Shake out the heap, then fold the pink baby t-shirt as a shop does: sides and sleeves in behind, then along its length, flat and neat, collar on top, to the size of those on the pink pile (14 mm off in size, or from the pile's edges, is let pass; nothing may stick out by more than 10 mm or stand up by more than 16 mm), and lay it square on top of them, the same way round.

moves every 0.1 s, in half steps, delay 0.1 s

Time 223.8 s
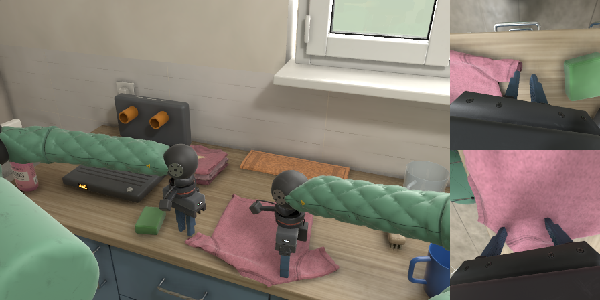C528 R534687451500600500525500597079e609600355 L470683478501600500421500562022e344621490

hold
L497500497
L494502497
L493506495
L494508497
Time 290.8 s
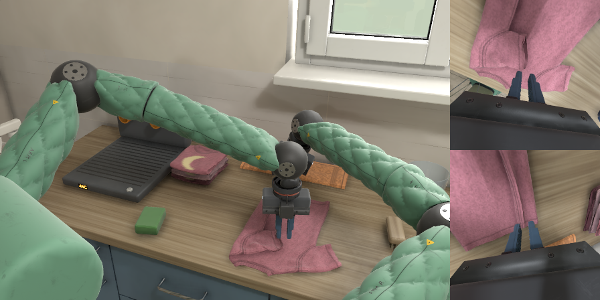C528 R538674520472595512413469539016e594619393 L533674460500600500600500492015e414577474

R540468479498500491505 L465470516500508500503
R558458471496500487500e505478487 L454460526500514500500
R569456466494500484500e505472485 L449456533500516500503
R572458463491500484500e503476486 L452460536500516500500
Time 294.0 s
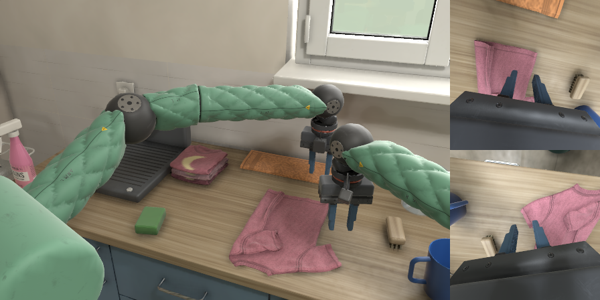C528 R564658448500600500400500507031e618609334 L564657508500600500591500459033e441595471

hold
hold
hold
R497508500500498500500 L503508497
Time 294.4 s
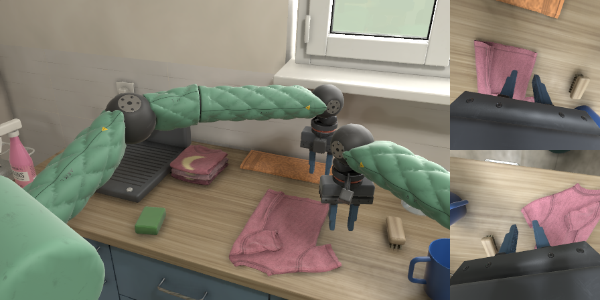C528 R564658448500600500400500507031e618609334 L564657508500600500591500459033e441595471

R500520500500494500500 L510522496
R503536503500490500500 L514538495
R503546503500488500500e502520511 L517546495
R503550503500486500500e504524510 L514550495
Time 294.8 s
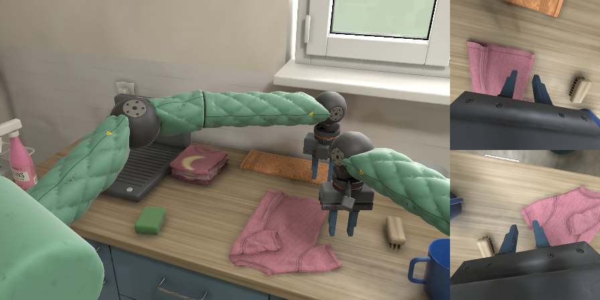C528 R565664449500600500400500502031e618611335 L566664508500600500591500459033e443598471

R501552501501488499500e504526510 L512552495
R501554501501492499500e504526510 L507550496
R500552503500494500500e504528513 L504554496
R500552500e502524514 L500554497
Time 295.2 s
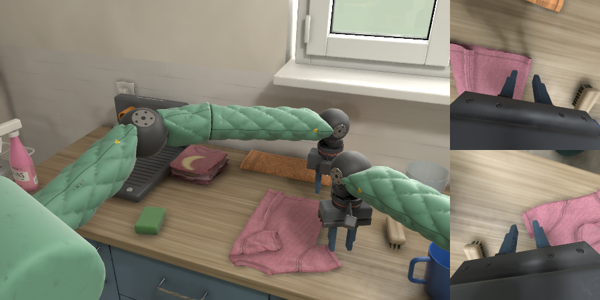C528 R566676449500600500400500494031e619615335 L569675507500600500591500459033e447605471

R500554500 L499554499
R497544500 L496544498
R496530498 L497528497
L497510497
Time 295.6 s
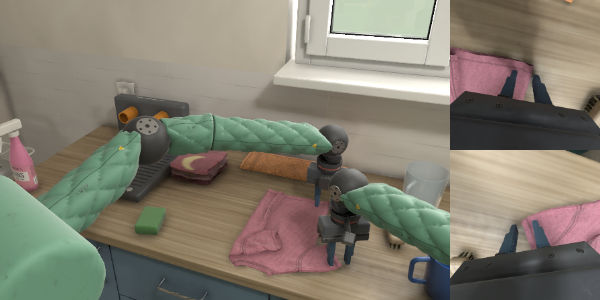C528 R566687450500600499400500493031e620619336 L570686507500600500591500459033e448610472

R499502499 L497502497
hold
hold
R497502500501500499496 L497498500500500500497
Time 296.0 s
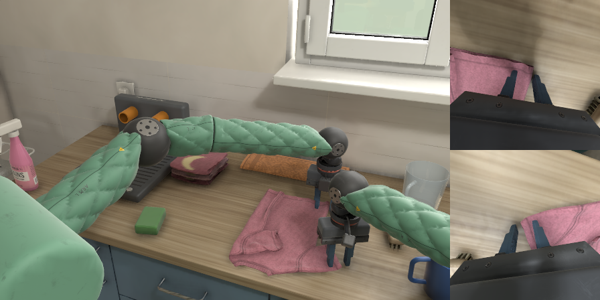C528 R566687449500600500400500493031e620620336 L570687507500600500591500459033e448611472

R496502498501500499491 L494498500500500500491
R496502498 L493498501
R493502498499500499487 L493498501500500500495
R493502498 L493498501
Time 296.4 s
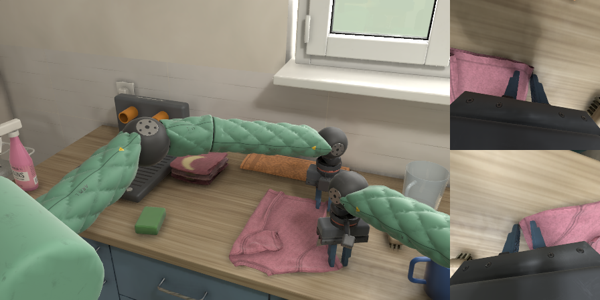C528 R566687449500600501400500493017e620620336 L569687507500600500591500459019e448611472

R493502498500500500495 L493498501500500500494
R493502498500500500500 L493498501
R493502498499500499497 L494498500500500500497
R493502498 L492498500
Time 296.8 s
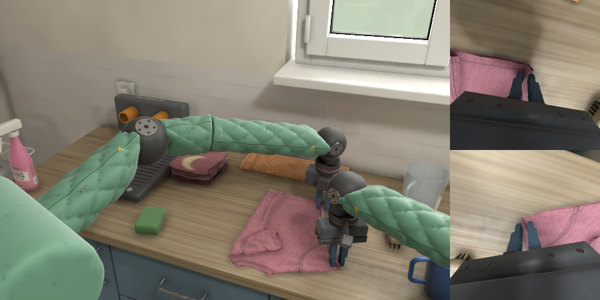C528 R565687449500600500400500493008e620620336 L568687508500600500591500459009e447611473

R493502498500500500497 L492498500500500500497
R493502498 L493498501
R493502498 L493498501
L493498501
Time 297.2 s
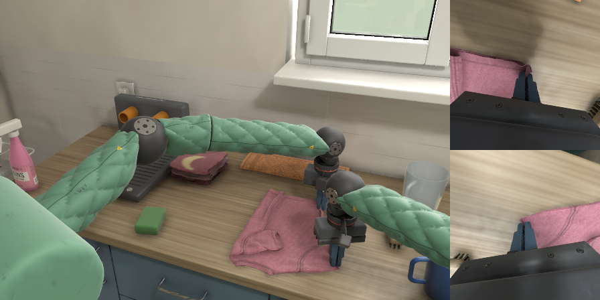C528 R564687449500600500400500493003e620620337 L568687508500600500591500459003e446611473

R493502498 L493498501
hold
hold
hold
R496490498500506500500 L496494501500500497500
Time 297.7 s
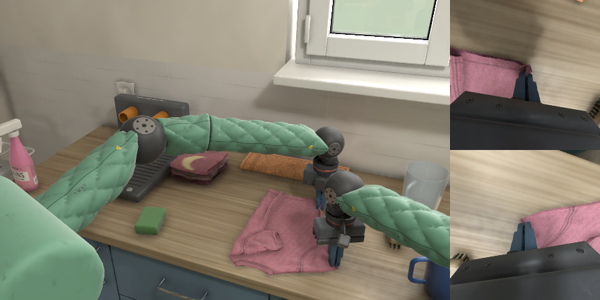C528 R564687450500600500400500493003e620620337 L567687508500600500591500459003e446611474

R493478498500512500500 L496488501499500496500
R486462502500516500500 L493480501497500494500e504508499
R480450505500520500500 L492476500496500493500e501508501
R470448509500524500500 L490476501498500491500e498510504
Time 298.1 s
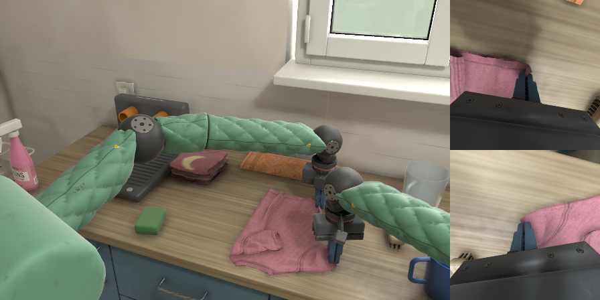C528 R563684450500600500400500500003e619618337 L567686508502600499591498459003e444610474

R463452513500524500500 L489480502498500491500
R457460515500522500500e484476542 L487484504496500493500
R455468517500520500500 L487488504496500493500
R453474519500520500500 L487488504496500493500
